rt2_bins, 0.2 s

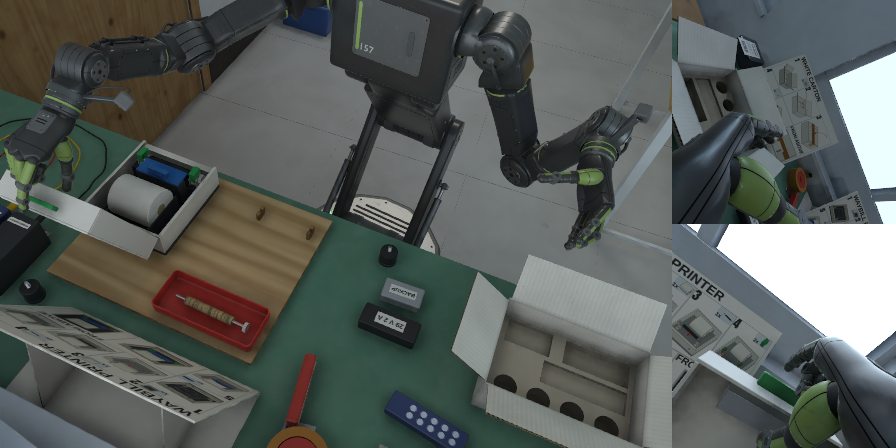R 757 -311 283, 40 5 -91, 91 8 41, 51, tips 15 2 124, 15 92 125, 6 44 74, -10 40 65, -21 39 59. L 353 448 310, 83 -55 1, -52 -78 35, 96, tips 15 12 123, 21 -106 124, 4 -106 125, -13 -107 122, -28 -104 102. Base. Camera 1064 369 1004, -55 -26 -79, -49 87 5

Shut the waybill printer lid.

0 131 129 117 128 128 128 120 128 128 128 128 128 128 128 128 128 128 128 128 128 128 128 128 128 128 128 128 128 0 128 128 128 128 128 128 128 128 128 128 128 128 128 128 128 128 128 128
